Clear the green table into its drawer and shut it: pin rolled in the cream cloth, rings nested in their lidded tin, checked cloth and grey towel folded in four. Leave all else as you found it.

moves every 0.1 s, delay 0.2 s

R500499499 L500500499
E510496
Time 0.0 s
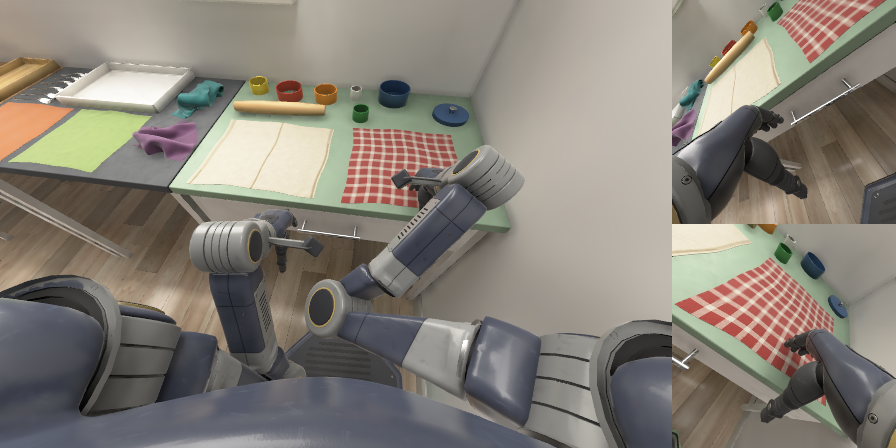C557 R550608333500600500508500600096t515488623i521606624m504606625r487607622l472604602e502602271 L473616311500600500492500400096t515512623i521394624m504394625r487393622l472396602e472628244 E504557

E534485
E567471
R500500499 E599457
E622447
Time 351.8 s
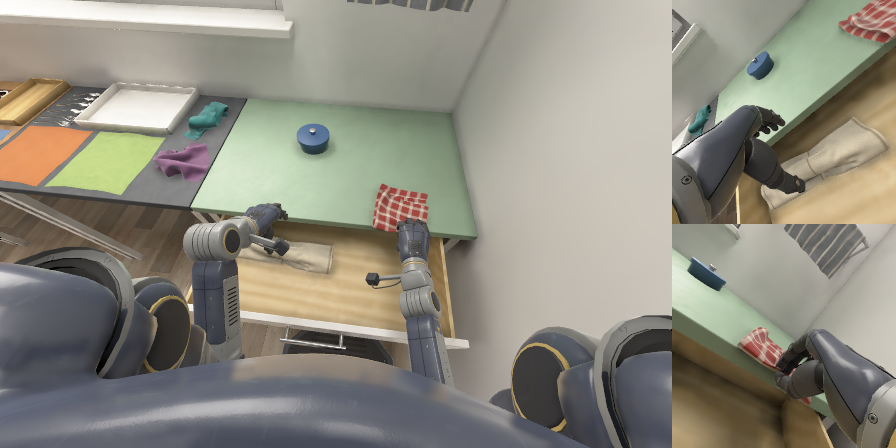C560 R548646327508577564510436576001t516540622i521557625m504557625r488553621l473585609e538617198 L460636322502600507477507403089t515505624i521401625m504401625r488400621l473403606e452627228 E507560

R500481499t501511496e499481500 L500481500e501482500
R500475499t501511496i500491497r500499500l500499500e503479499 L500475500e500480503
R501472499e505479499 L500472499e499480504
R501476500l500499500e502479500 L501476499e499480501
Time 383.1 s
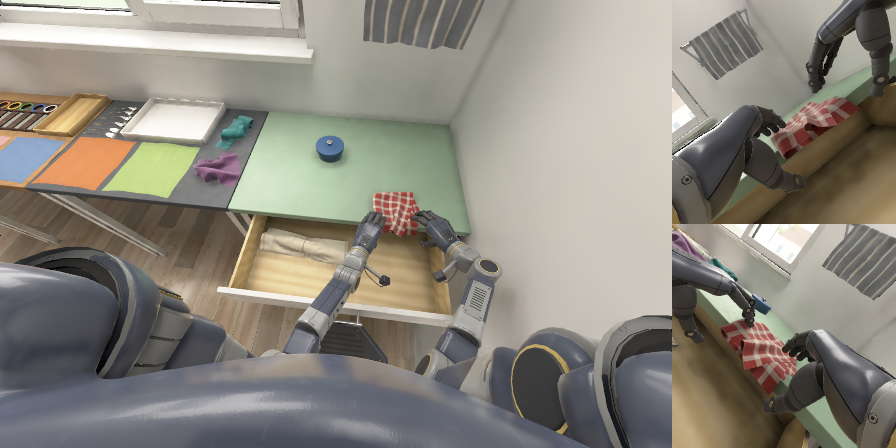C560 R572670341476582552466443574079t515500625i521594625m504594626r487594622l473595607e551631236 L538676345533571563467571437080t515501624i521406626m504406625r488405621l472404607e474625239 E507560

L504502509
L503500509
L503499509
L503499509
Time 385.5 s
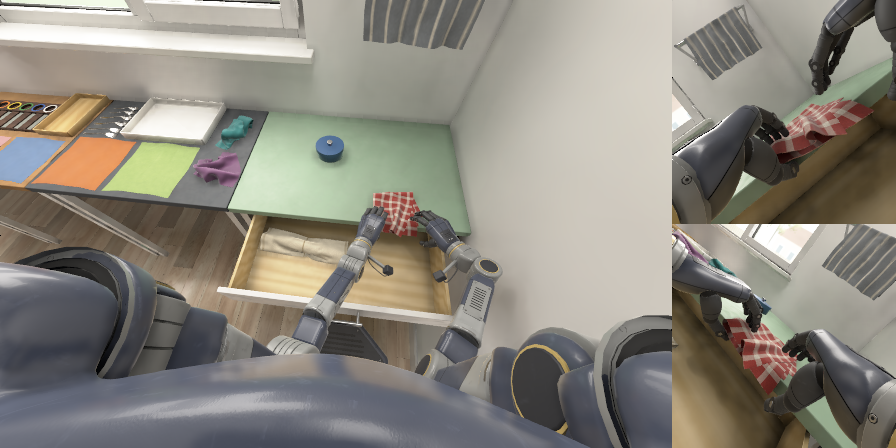C560 R572670341476582552466443575079t515500625i521594625m504594626r487594622l473595607e551631236 L540675352533571563467571437040t515480624i521425625m504424625r488425621l472423609e478625244 E507560

L498499496t501489497i500507499m500506499r500504500l500504500
L498498497t500499500i500502500m500503500r500504500l500504500
L498498497t499506503i500498501r500504500l500504500
L498498497t499506503i500498501m500501501r500504500l500503500
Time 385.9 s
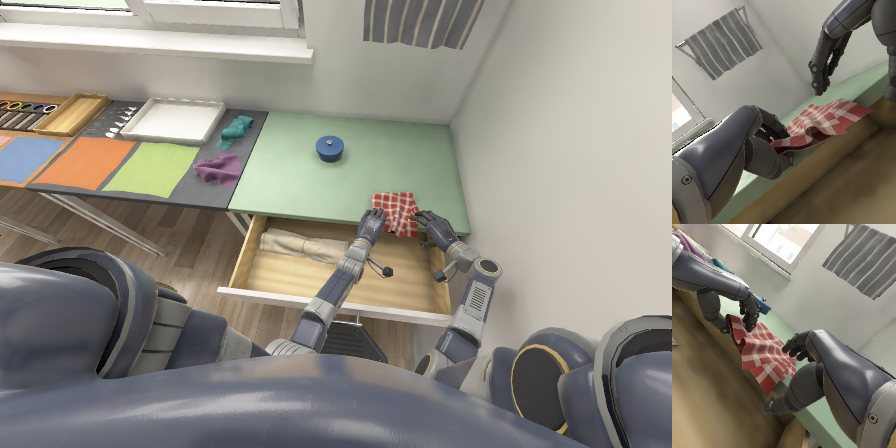C560 R572670341476582552466443575079t515500625i521594625m504594626r487594622l473595607e551631236 L540675350532571563467571437015t517462620i521435624m504429624r488430621l472429609e477625243 E507560

L498498496t499502501i500500501l500503500
L499498496t500498500i500503500m500502500r500502500
L499499496t500496499m500503499r500502500l500502500
L498500497t500496499i500503499r500502500l500502500
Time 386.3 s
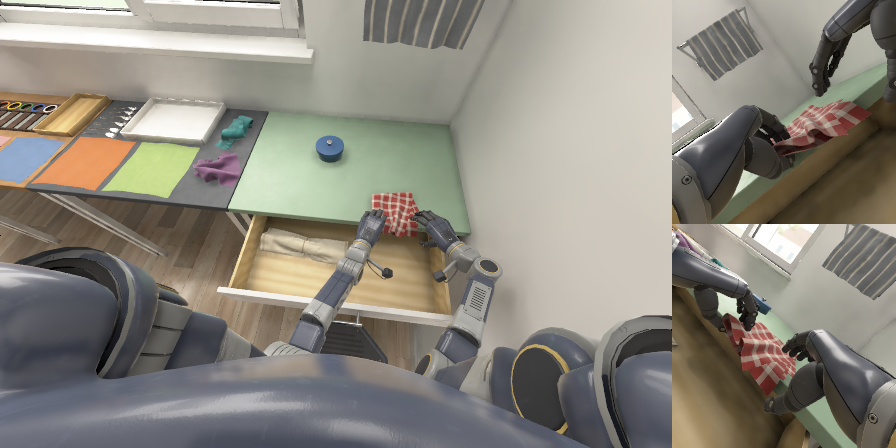C560 R572670341476582552466443575079t515500625i521594625m504594626r487594622l473595607e551631236 L539674349532571563467571437019t516466623i521434625m504431625r488435621l472433609e477625241 E507560

L498500497t500497499i500503499m500503500r500502500
L498499497t500497499l501502500
L499499497
L498500497t500498500i500501500m500501500r500501500
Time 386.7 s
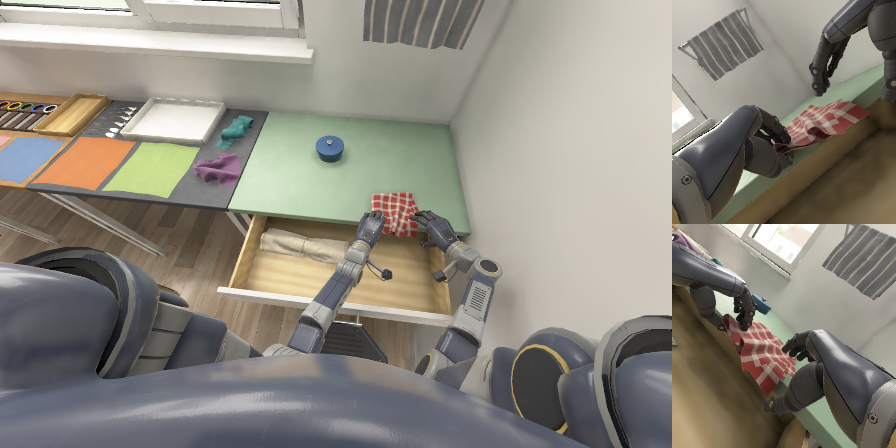C560 R572670341476582552466443575079t515500625i521594625m504594626r487594622l473595607e551631236 L539674348533571563468571437011t516462622i521438624m504434624r488437621l472436609e476625240 E507560

L498500496t500498500i500502500m500501500
L498500497t500498500r500501500l500501500
Lt500497500i500503500m500502500r500502500
Lt500496499l500502500
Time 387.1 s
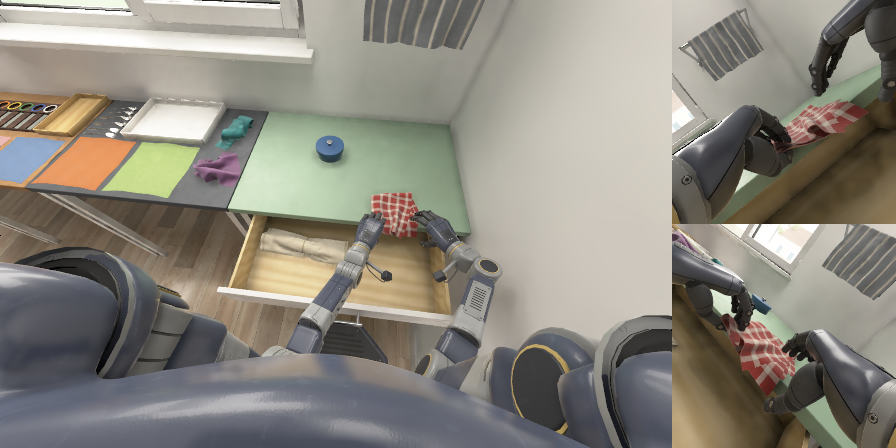C560 R572670341476582552466443575079t515500625i521594625m504594626r487594622l473595607e551631236 L539674347533571563468571437007t516460622i521439624m504436625r488438621l473437609e475625239 E507560

L499499499i500504500m500503500r500502500
Lt500495499i499505499r500502500l500502500
Lt500495498m500503499r500502500l500502500
L499500499t501494498i500506498r500502500l500502500
Lt501493498m500503499r500502500l500502500
hold
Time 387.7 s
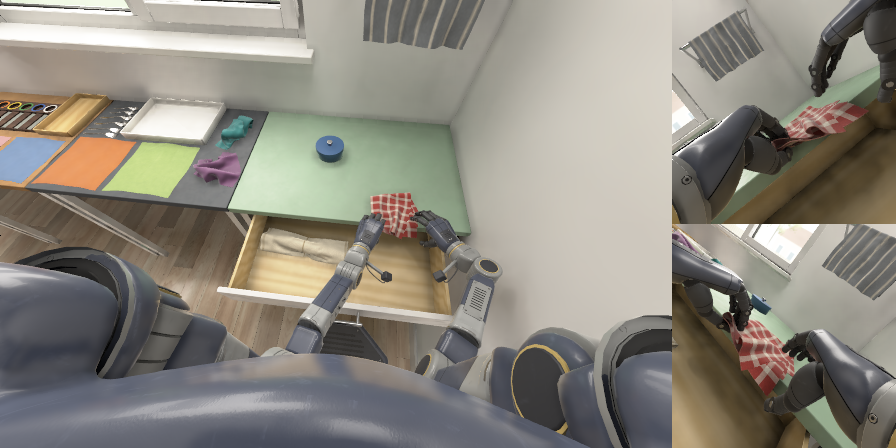C560 R572670341476582552466443575079t515500625i521594625m504594626r487594622l473595607e551631236 L539674347533571563468571437003t515458622i521440625m504439624r488442621l473440609e475625239 E507560

Li499506498
Lt500492497i499507498r500501500l500501500
Lm500502500
Lt501491497i500508498
R498501499 Lt501490496i500509497m500503499
R494505499 Lt501489496i500510497m500503499r500501500l500501500
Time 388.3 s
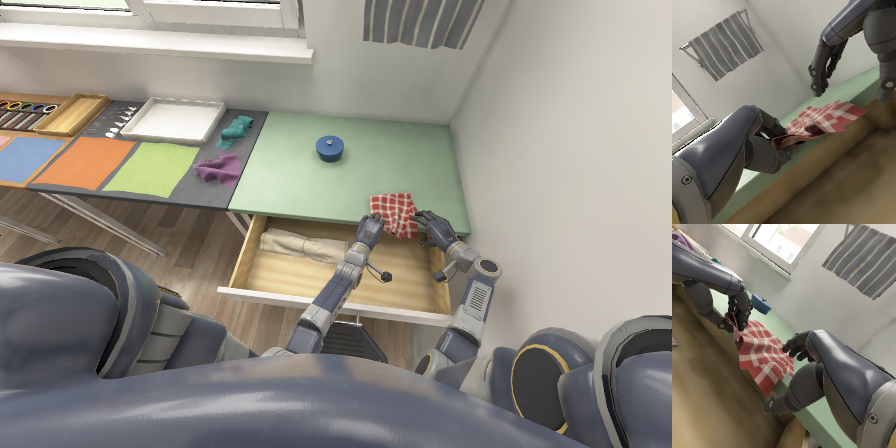C560 R572670341476582552466443575079t515500625i521594625m504594626r487594622l473595607e551631236 L539674347533570563468571437002t516457622i521440625m504441625r488444621l472442609e475625239 E507560

R490508500 Li499510497m500504499
R489509500 Lt501489495
R490509500 Lt501488495r500501500l500501500
R490509500500500499500 Li499511497
